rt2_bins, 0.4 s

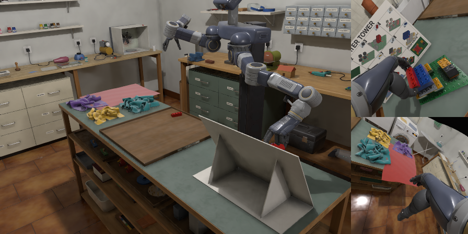R 303 -497 311, 0 0 -100, 100 0 0, 96, tips 15 -12 123, 21 106 124, 4 106 125, -13 107 122, -28 104 102. L 172 784 110, 3 0 -100, -100 -4 -3, 59, tips 15 -9 124, 24 -83 125, 7 -84 125, -10 -43 56, -22 -42 51. Base. Camera 789 1713 707, -20 -90 -39, -97 23 -5

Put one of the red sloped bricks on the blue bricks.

0 128 128 128 128 128 128 0 128 128 128 128 128 128 128 128 128 128 128 128 128 128 128 128 128 128 128 128 128 67 128 138 128 128 121 128 128 120 128 128 128 129 128 128 128 128 128 128
